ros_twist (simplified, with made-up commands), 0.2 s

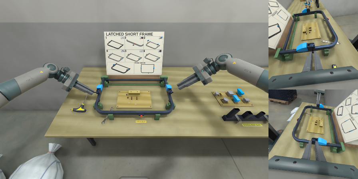R 657 -296 141, -1 72 -69, 100 0 0, 16. L 659 294 85, 1 -71 -70, -100 -1 0, 8. Base. Head 0 45. Camera 137 0 637, 70 0 -71, 0 -100 0

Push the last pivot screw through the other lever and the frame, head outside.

right_twist: {linear: {x: 0.000, y: 0.000, z: 0.000}, angular: {x: 0.00, y: 0.00, z: 0.00}}
right_gripper: {position: 0.016}
left_twist: {linear: {x: 0.000, y: -0.025, z: 0.000}, angular: {x: 0.00, y: 0.00, z: 0.00}}
left_gripper: {position: 0.000}
cmd_vel: {linear: {x: 0.000, y: 0.000}, angular: {z: 0.00}}
head: {pan: 0.00, tilt: 0.00}
